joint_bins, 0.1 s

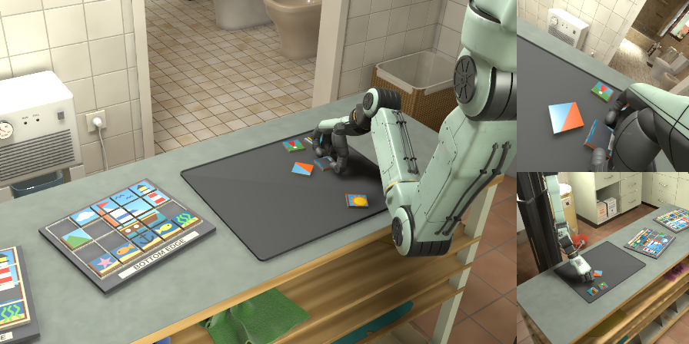R joints 52 13 100 17 -80 -15, 492 -384 8, 6 10 -99, 85 -53 0, 29, tips 22 23 128, 22 90 131, 8 52 89, -14 48 80. Torso joints 625. Base. Camera -22 860 891, 41 -71 -57, -85 -52 4

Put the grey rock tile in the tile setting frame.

128 128 128 128 128 128 54 128 130 128 128 126 128 128 128 128 128 128 128 128 128 128 128
